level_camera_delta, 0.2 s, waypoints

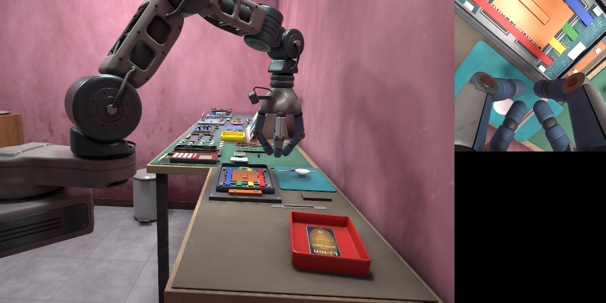R 136 165 795, -1 100 0, 11 0 99, 20, tips 0 -20 157, 19 0 157, 0 19 157, -20 0 156. Base. Camera 240, 1 21 98, 100 -3 0

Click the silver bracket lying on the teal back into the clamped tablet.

R517500512500519500501t500500501i501500501m500501501r499500501 B500500500
